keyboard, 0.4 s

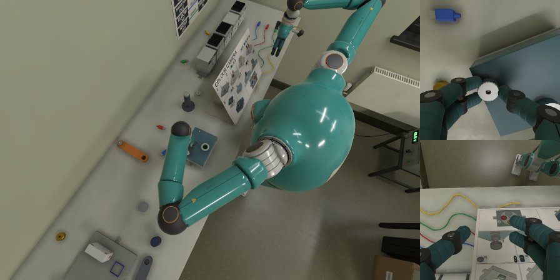R 356 728 812, 0 100 -1, -42 -1 -91, 49, tips 0 -34 145, 12 33 147, -12 32 147. L -95 880 306, 0 100 0, 77 0 64, 19, tips 0 18 145, 12 -18 147, -12 -17 146. Base. Camera 969, 2 92 39, 100 -2 0

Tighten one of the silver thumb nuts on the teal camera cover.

L> s1 e51 x15
